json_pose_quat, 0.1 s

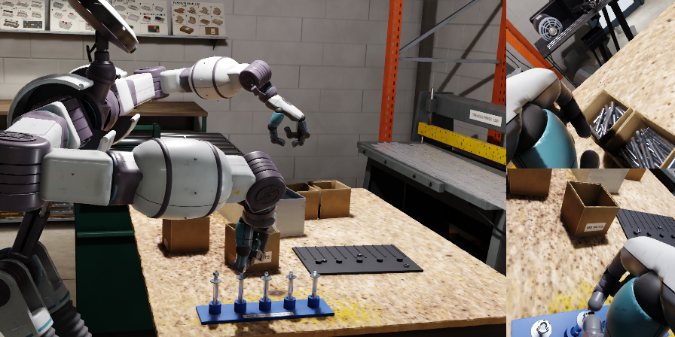R 486 -389 99, -19 -3 -98, 34 93 -9, 0, tips 24 43 133, 27 70 136, 9 56 78. L 617 422 222, 0 0 -100, -100 0 0, 8, tips 24 -38 133, 26 -79 136, 9 -54 93. Base. Camera 482 -1726 615, 1 98 -21, 100 0 4
{"right": {"position": [0.486, -0.389, 0.099], "rotation": [0.090, -0.178, -0.979, 0.031], "gripper": 0.000, "thumb": [0.024, 0.043, 0.133], "index": [0.027, 0.070, 0.136], "middle": [0.009, 0.056, 0.078]}, "left": {"position": [0.617, 0.422, 0.222], "rotation": [0.000, -0.707, 0.707, -0.001], "gripper": 0.008, "thumb": [0.024, -0.038, 0.133], "index": [0.026, -0.079, 0.136], "middle": [0.009, -0.054, 0.093]}, "base": [0.000, 0.000, 0.000]}

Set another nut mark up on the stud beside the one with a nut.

{"right": {"position": [0.486, -0.388, 0.101], "thumb": [0.025, 0.048, 0.131], "index": [0.028, 0.067, 0.133]}, "left": {"position": [0.616, 0.422, 0.222], "middle": [0.009, -0.054, 0.092]}}
